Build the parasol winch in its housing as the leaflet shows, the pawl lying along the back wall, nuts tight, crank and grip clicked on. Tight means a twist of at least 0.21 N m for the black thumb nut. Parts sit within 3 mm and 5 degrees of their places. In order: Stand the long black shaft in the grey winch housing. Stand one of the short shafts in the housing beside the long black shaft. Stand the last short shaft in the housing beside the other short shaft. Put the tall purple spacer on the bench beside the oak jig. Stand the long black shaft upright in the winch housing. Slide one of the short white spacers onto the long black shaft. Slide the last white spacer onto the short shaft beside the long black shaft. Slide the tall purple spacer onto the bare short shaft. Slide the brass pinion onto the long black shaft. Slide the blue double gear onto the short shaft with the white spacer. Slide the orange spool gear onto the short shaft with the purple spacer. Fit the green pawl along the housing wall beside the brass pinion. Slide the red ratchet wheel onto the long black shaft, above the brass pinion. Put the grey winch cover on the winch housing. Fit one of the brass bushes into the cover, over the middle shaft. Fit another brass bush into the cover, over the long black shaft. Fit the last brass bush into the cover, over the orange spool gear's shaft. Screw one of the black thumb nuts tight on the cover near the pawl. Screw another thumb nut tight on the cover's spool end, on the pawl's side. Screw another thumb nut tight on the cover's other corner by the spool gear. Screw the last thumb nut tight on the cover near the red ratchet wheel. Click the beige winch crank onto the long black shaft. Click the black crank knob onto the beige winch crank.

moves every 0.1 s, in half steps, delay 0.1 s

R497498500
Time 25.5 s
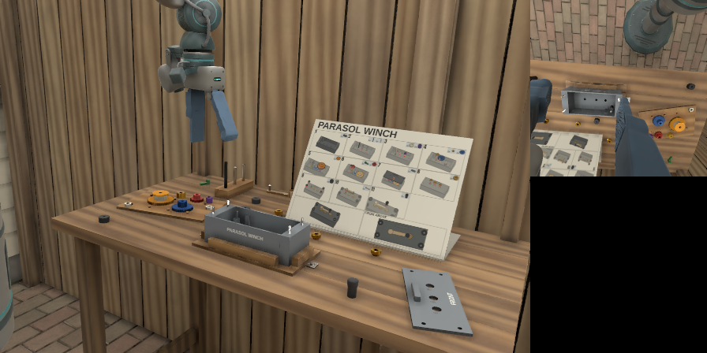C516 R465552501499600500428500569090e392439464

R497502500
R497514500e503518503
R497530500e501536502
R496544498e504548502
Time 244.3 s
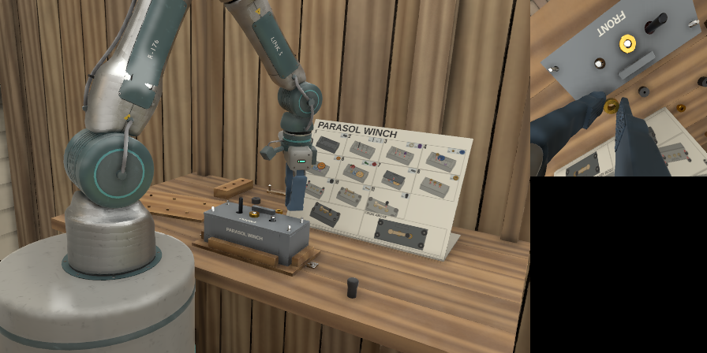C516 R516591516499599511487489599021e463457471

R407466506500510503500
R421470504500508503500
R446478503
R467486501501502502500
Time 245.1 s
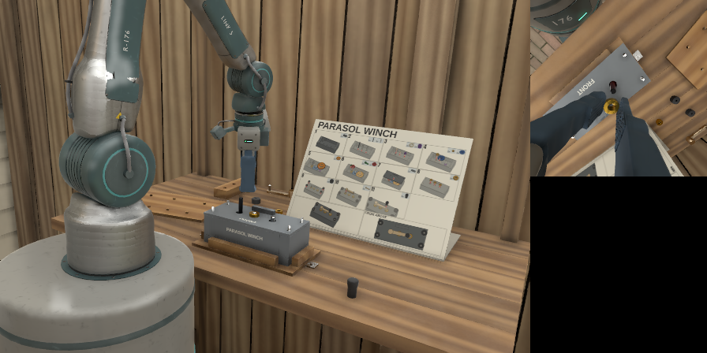C516 R492582517500599511496489599021e445451461

hold
hold
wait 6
R490500498
R480506498
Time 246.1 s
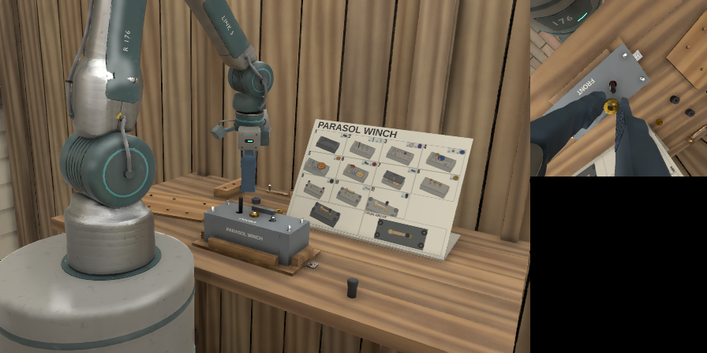C516 R492582517499599511496489599021e445451461

R478512498
R483516498
R490518498
R496516498
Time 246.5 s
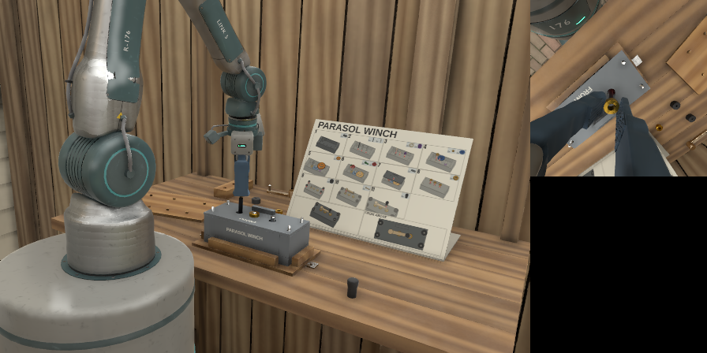C516 R488585517500599511496489599021e445451461

R496516498
R495514497
R496508498
hold
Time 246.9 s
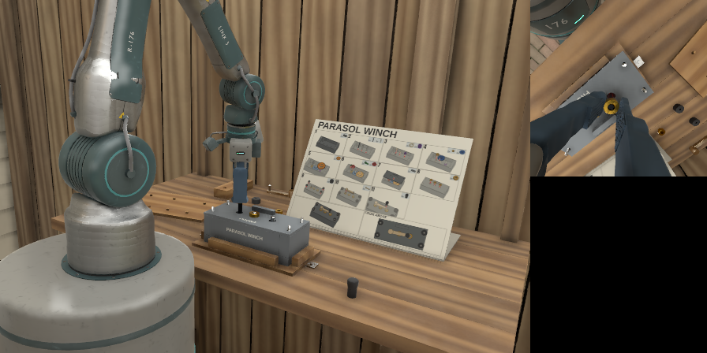C516 R487589517499599511496489599021e447452464

hold
hold
R499508498
R499518498
R499522498
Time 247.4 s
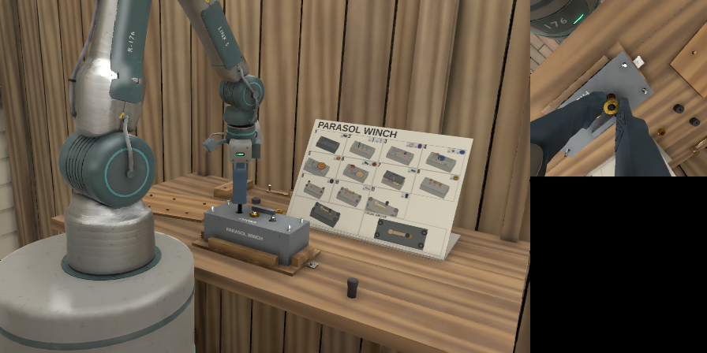C516 R487590517500599511496489599021e447452465

R497518497
R497508497
hold
R499498498
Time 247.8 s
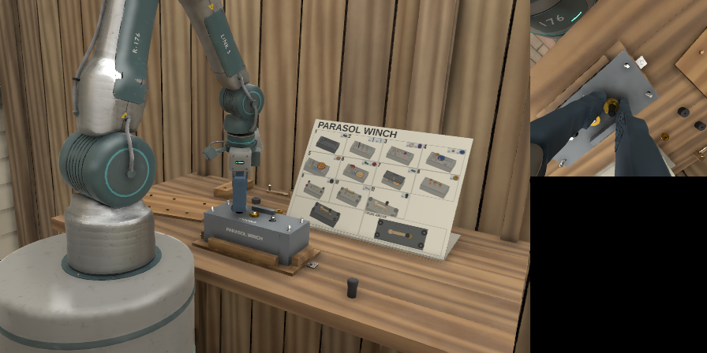C516 R487594517499599511496489599021e450453467

hold
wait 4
R500502500
R498504501
R498506501
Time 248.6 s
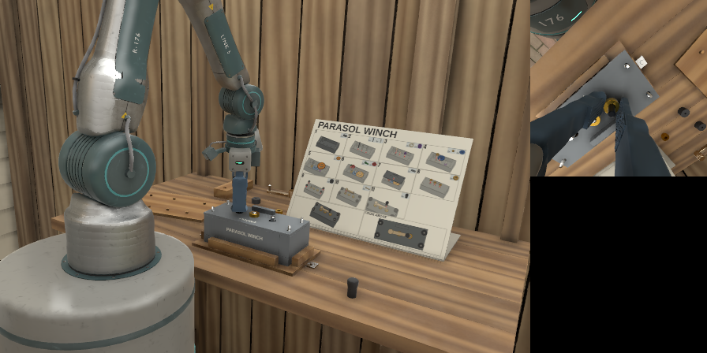C516 R487594517499599511496489599021e450453468

R499506498500500500506
hold
hold
hold
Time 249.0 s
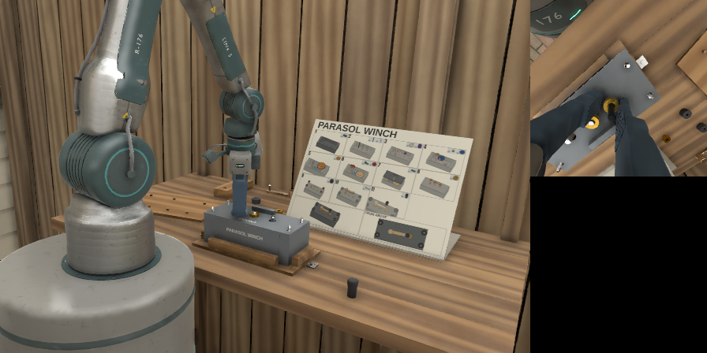C516 R487596517499599511496489599027e451454469

hold
hold
R498484501
R498466501
R500446503
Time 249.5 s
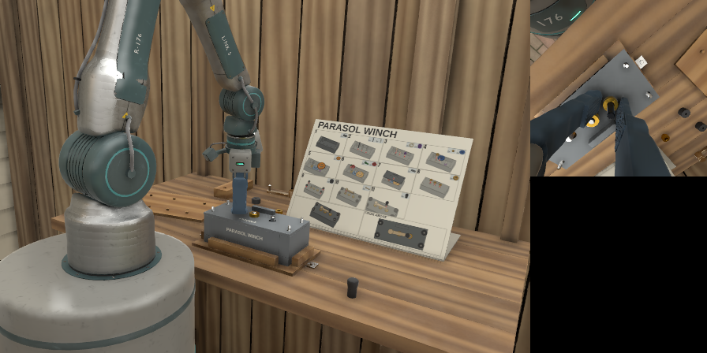C516 R487594518499599511496489599027e451453468

R502438506500502500504
R513454528500506500500
R524480552500508500500
R536504576500510500500
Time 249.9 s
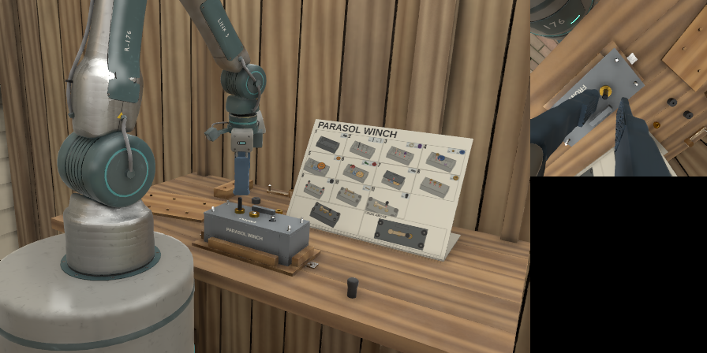C516 R489583522500599511499489599031e445452463

R542514587500514500500
R541522590500518500500
R540528588502520499500
R538534585502522499500
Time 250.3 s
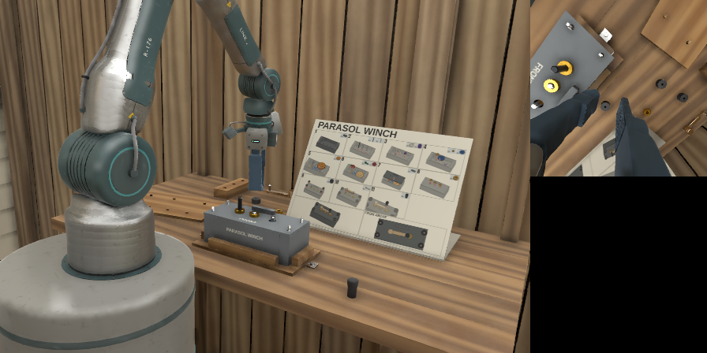C516 R498588541501600509510491599031e455456477

R538540582503522500500
R538546582503524500500
R537546581502526499500
R530542573503524497500
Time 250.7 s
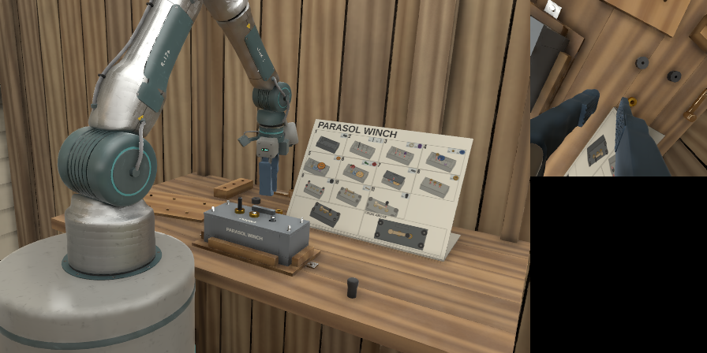C516 R506597559502600509528491596031e465466494

R525536560503520497500
R519524539502514499500
R510512522502508499500
R505504509
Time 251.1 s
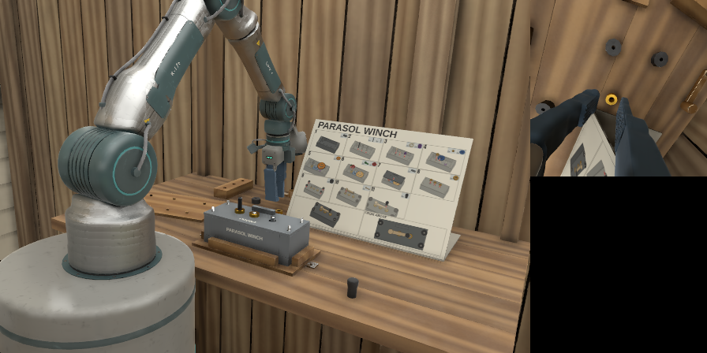C516 R511604571504600508540491591031e470475505

hold
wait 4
R500496497
hold
hold
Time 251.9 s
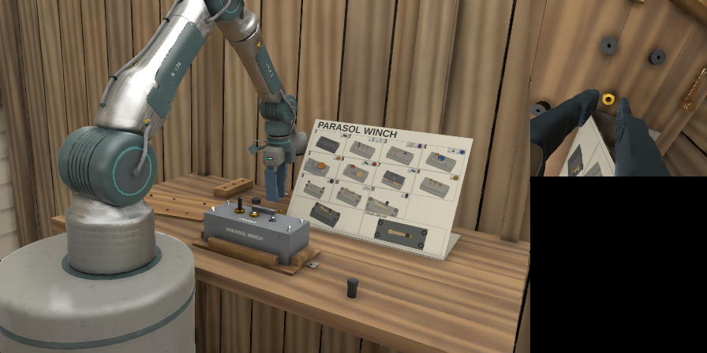C516 R512605572505599509540490591031e471476506

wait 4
R500510497501504502500
R500522497501506502500
R502538499500508500500
R500544500500508500500
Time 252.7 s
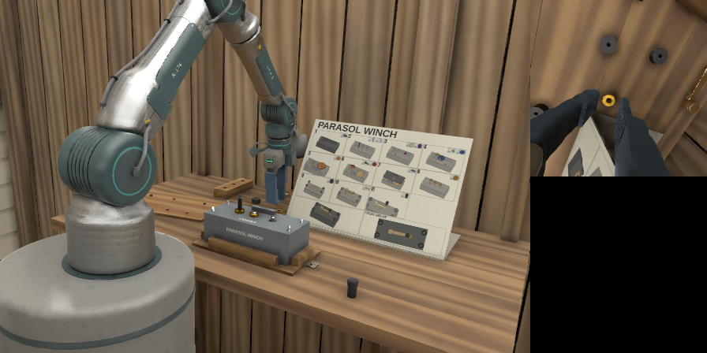C516 R512607571504599510542490590031e472477507

R499536498
R499522498
hold
R499500498
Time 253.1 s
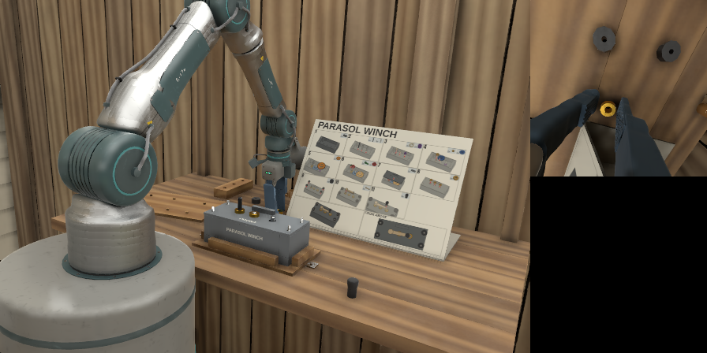C516 R512615572504599509546490588031e474481510

hold
R500498497500500500487
hold
hold
hold
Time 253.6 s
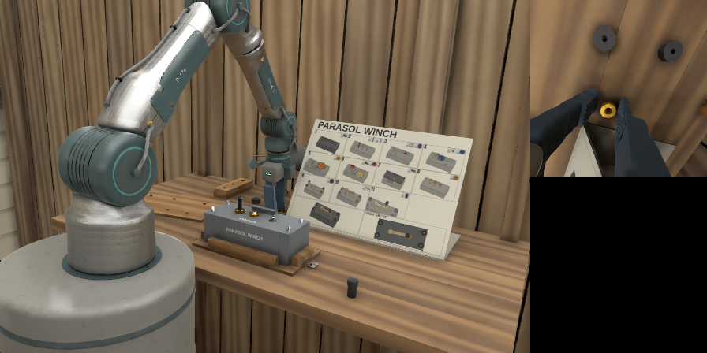C516 R512616572504599509546490588030e474481511

hold
hold
R499498498502500499495
hold
hold
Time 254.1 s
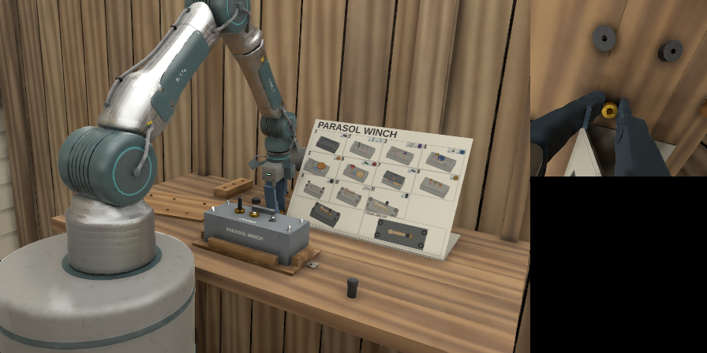C516 R512616572505599509546489588023e474481511

hold
R499482498
R499464496500498500500
R497440484500492500500
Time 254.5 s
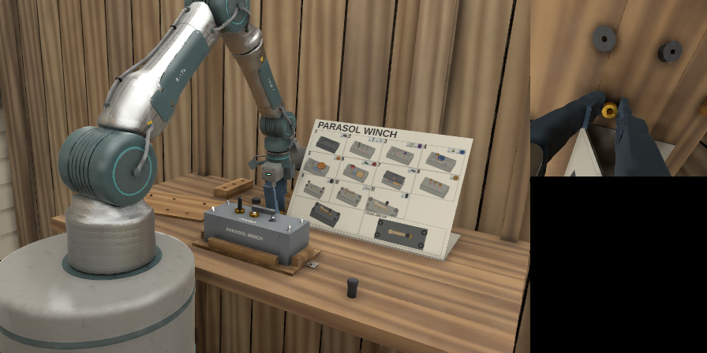C516 R512615572505599510546489588023e473481510

R492424468500486500500
R485426446500476500500
R481438425498464501500
R481450413498458501500
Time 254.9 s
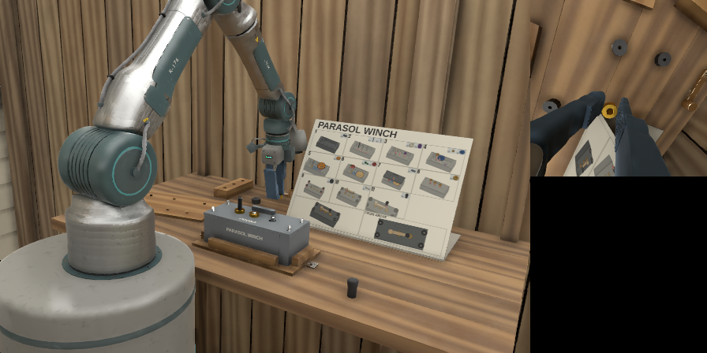C516 R510601565504599511536489593023e468471500

R480458408498456501500
R484464403497454500500
R489470401497450500500
R494480397497450500500
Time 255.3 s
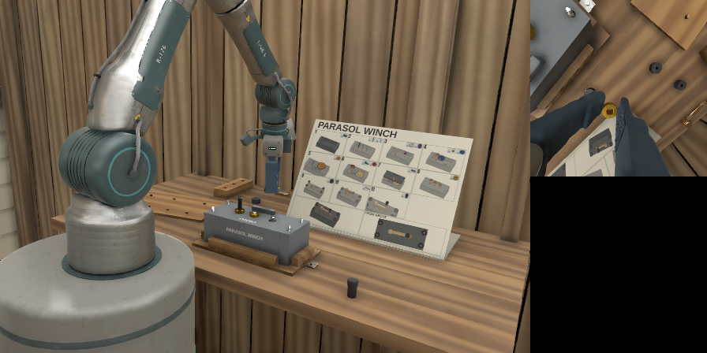C516 R506591546501599511503489599023e463461485

R498488396498450501500
R501494396498448501500
R503498398497450500500
R503500408497456500500
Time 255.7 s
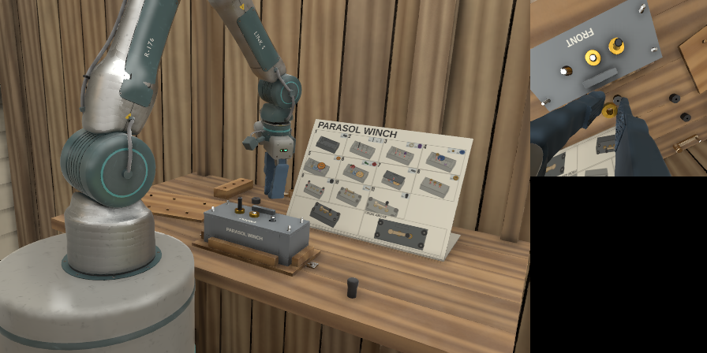C516 R506589524496599511466488593023e459456472

R504498422497464500500
R503498446497474500500
R501500466499484498500
R500500484499492498500
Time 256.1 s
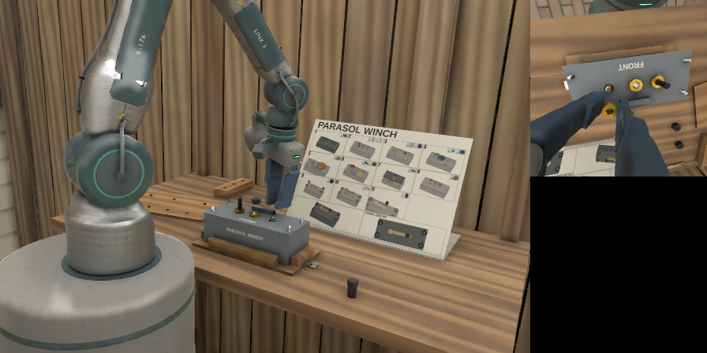C516 R507588508493599509442489580023e458454466

hold
hold
R497498500
hold
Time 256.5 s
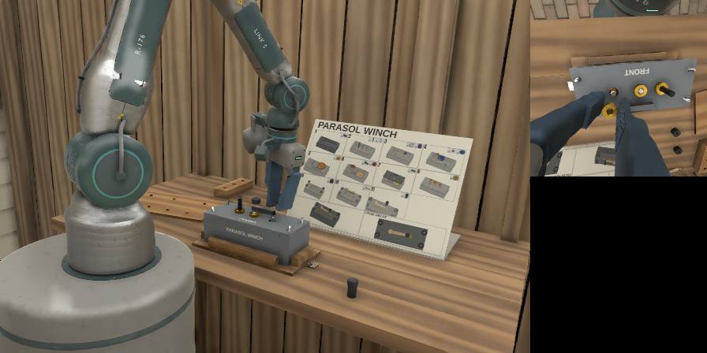C516 R507589506494599508439489578023e458454465

hold
hold
hold
R497498500
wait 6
R488502492
R477508485
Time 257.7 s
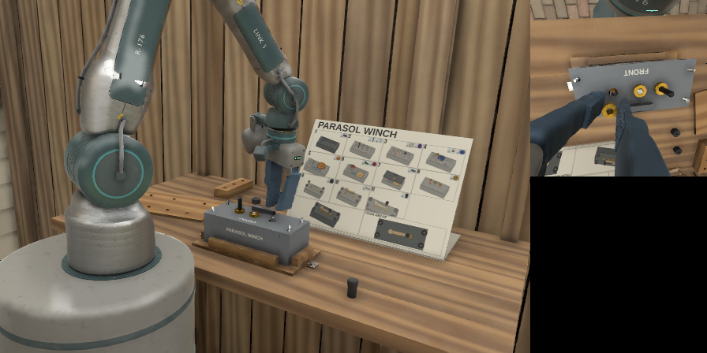C516 R507589506494599508439489578023e457454465

R479514486
R485518491
R492518496
R496514498
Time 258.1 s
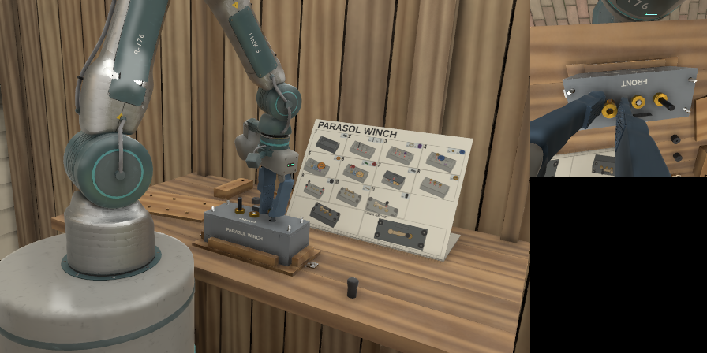C516 R503593504494599508439489578023e457454465

R497506500
hold
hold
hold
hold
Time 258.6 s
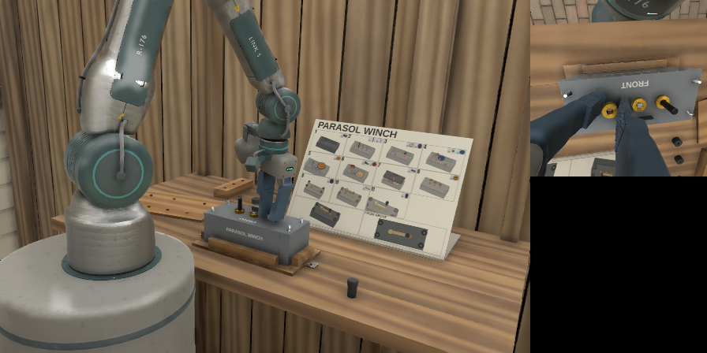C516 R503594504494599508439489578023e458455466

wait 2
R500502500
R500504500
R498506501
R497504500500500500510
R499502498500500500505
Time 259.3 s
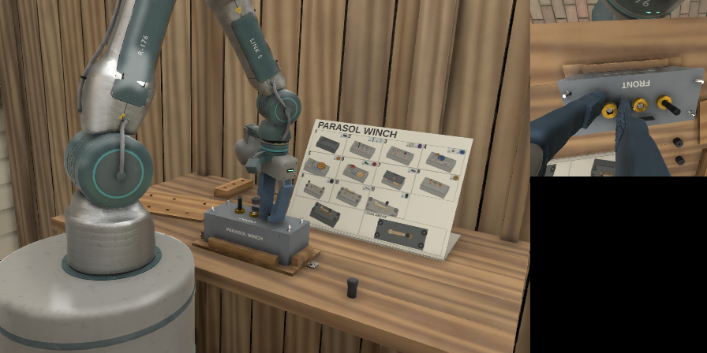C516 R503595504494599508439489578023e460455466

hold
hold
hold
hold
R497488500
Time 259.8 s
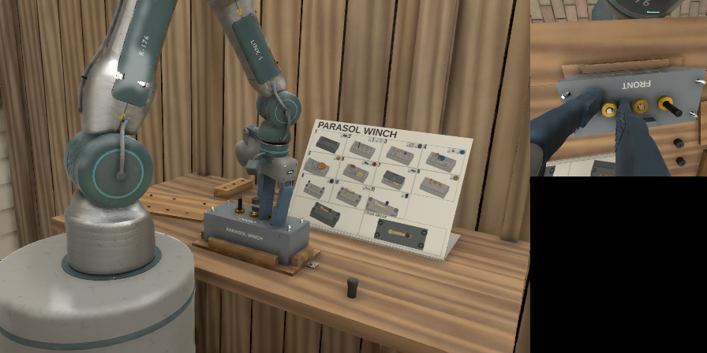C516 R503596504493599508439489578028e460455467

R496472501
R496452501
R497436500
R499434498
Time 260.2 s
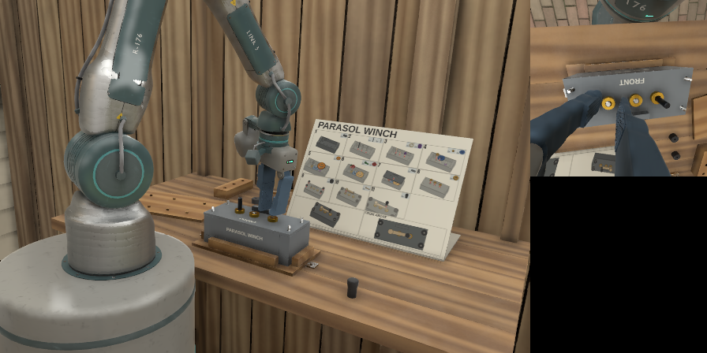C516 R503589504494599509439489578028e456454464

R497444497
R499460498
R497476500
R497488500
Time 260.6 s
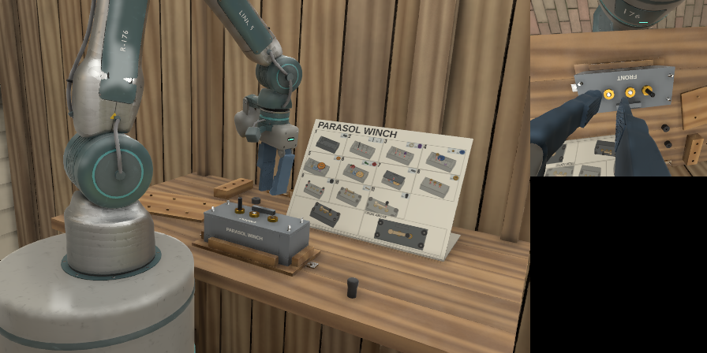C516 R503578504494599508439490579028e448452459

hold
hold
hold
B498504500
B493515500
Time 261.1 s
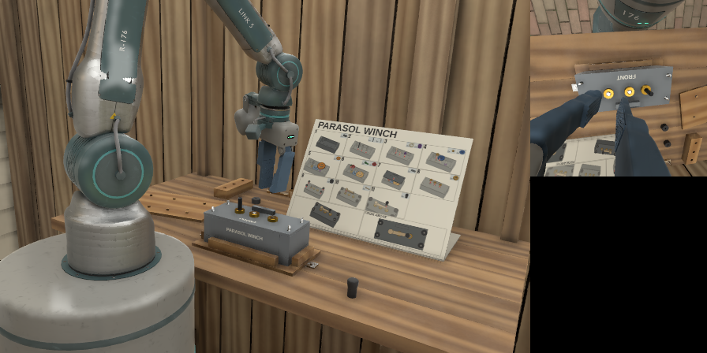C516 R503577504494599508439489578028e447451458

B487528500
B483536500
B484533501
B490522501
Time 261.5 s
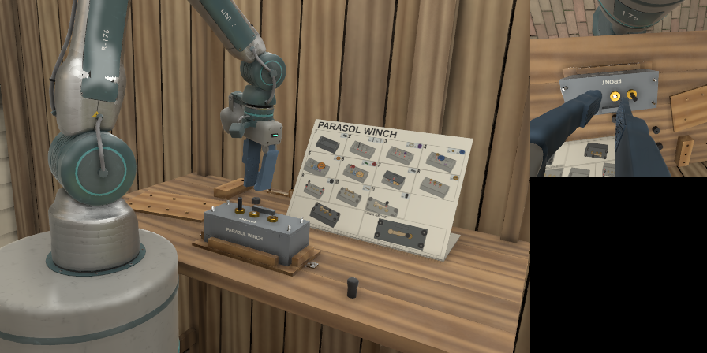C516 R492577508493599508439489578028e436451461

hold
hold
hold
hold
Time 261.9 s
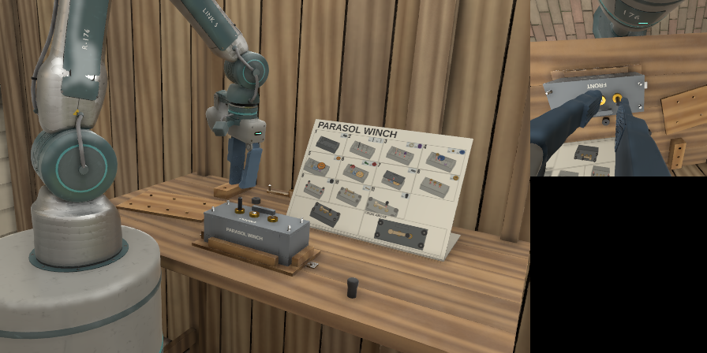C516 R486577510494599508439490578028e431451464

hold
hold
hold
R506504508500494500508
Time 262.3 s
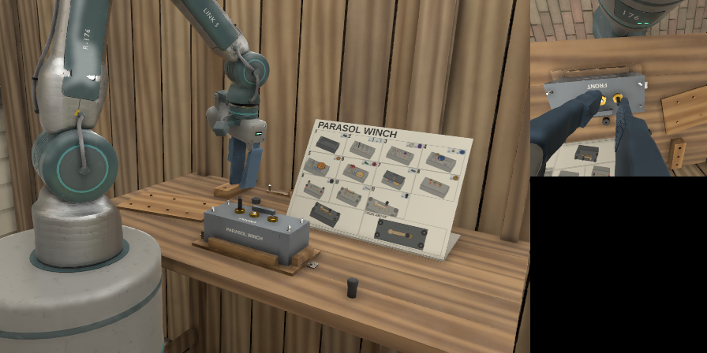C516 R486577510494599508439489578028e430451464

R516510520499486498500
R526520533497478497500
R531528542497470497500
R532532543497466497500
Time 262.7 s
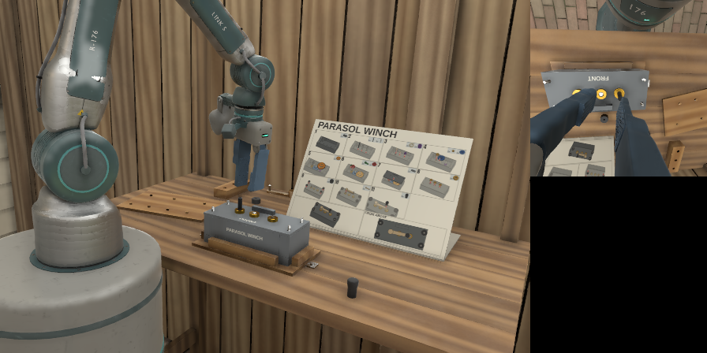C516 R490580514494600507431491572036e436453468

R533534541497466497500
R529534536499466496500
R528536534499466496500
R526536533499466496500
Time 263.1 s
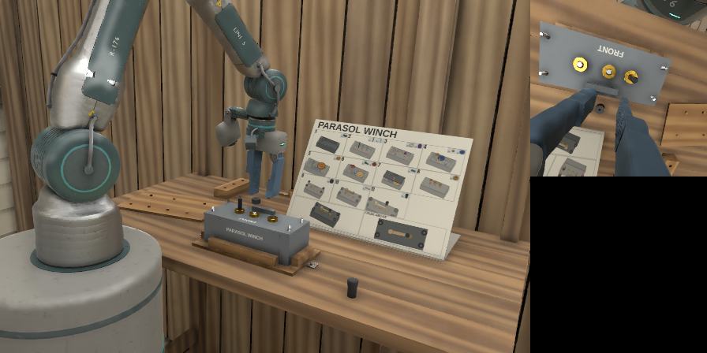C516 R497588523494600503415494552036e447457478

R525538531499466496500
R524538527501466494500
R523538525501466494500
R521536526499466496500
